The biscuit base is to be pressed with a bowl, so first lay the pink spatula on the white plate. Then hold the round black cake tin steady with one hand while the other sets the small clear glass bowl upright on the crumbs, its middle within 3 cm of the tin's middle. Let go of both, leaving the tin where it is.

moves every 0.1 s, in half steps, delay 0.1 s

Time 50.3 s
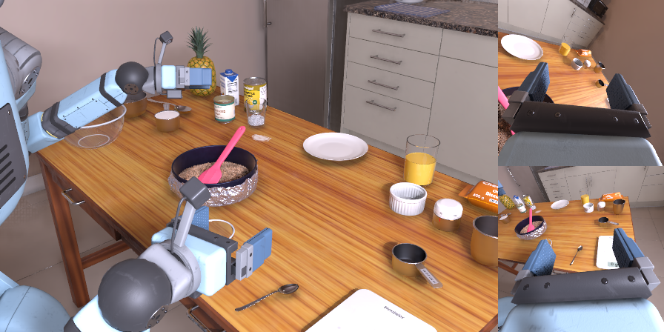C527 R495598395556512582583499444094e405663326 L476594547599507511513462409094e342637554

hold
R500506500 L500506500
R500520500e500518500 L500520500e500518500
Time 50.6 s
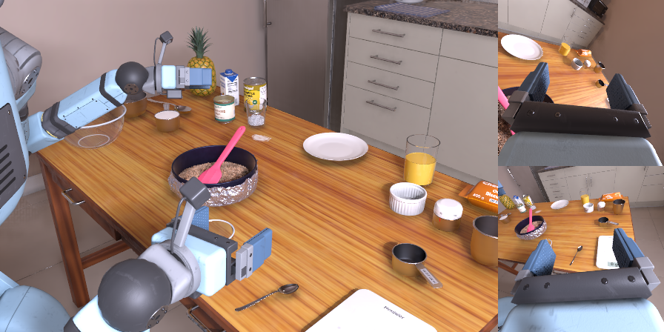C527 R495598395556512582583499444094e405663326 L476594547599507511513462409094e342637554

R500536500e502536500 L500536500e500536500
R500546500e498544500 L500546500e499544498
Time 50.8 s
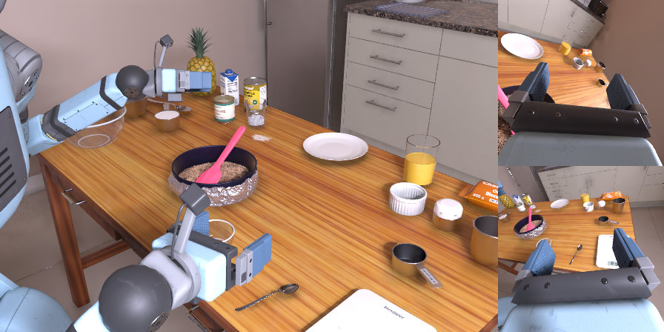C527 R495601395556512582583499444094e405664326 L475597547599507512513462409094e342639553

R500548500e494542499 L500548500e497542495
R500544500e498540500 L500544500e499540498
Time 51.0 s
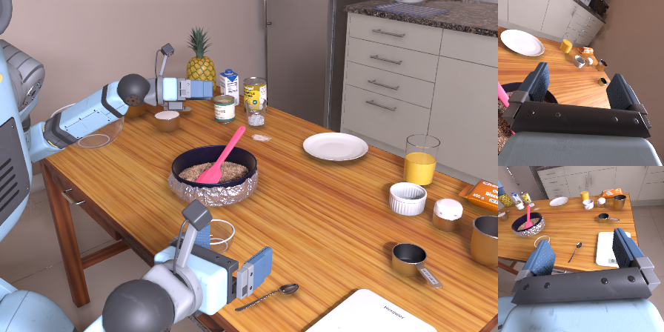C527 R495606395556512582583499444094e404669326 L476602547599507511513462409094e341644553

R500534500e504538501 L500534500e503538503
R500520500e510532502 L500520500e506530508
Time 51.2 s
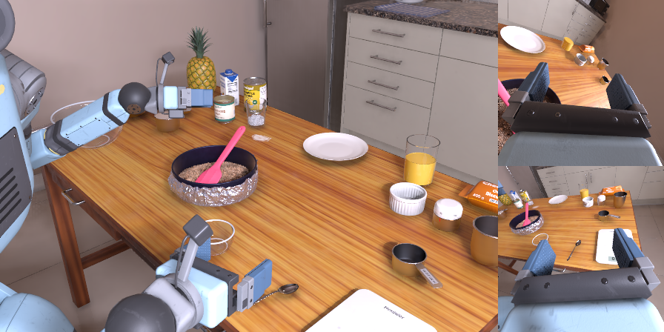C527 R495611395556512582583499444094e404674326 L476607547599507512513462409094e341648553

L500506500
hold
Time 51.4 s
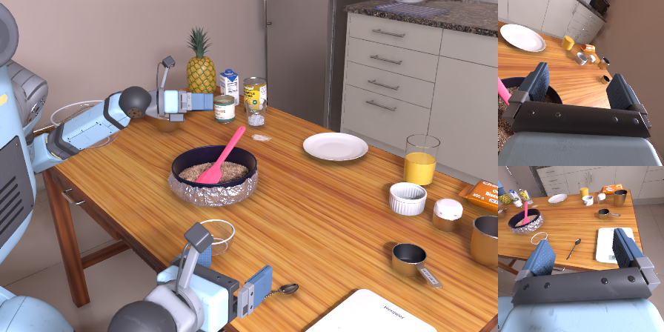C527 R495613395556512582583499444094e405678326 L476609547599507511513462409094e342652553

R500500500
hold
